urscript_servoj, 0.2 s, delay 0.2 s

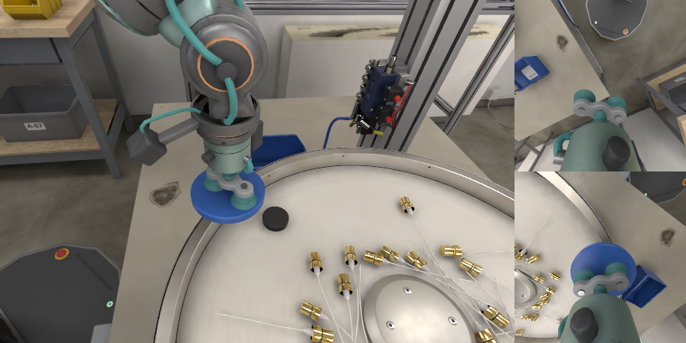R joints 150 12 -63 114 -27 -37 -44, 324 -582 303, 1 -1 -100, 2 100 -1, 0. L joints 150 -5 57 88 50 -61 7, 457 -36 445, 0 0 -100, 0 100 0, 40. Torso joints 626. Camera 136 -751 594, 59 40 -70, 60 -80 4
servoj([2.6230, 0.2150, -1.0999, 1.9969, -0.4705, -0.6487, -0.7593]) # right
rq_move(255) # right
servoj([2.6256, -0.0891, 0.9932, 1.5395, 0.8812, -1.0693, 0.1302]) # left
rq_move(0) # left
set_torso([0.626])

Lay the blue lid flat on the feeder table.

servoj([2.5724, 0.0952, -0.8887, 2.0859, -0.4545, -0.5527, -0.5606]) # right
servoj([2.6251, -0.0881, 0.9934, 1.5400, 0.8809, -1.0683, 0.1305]) # left
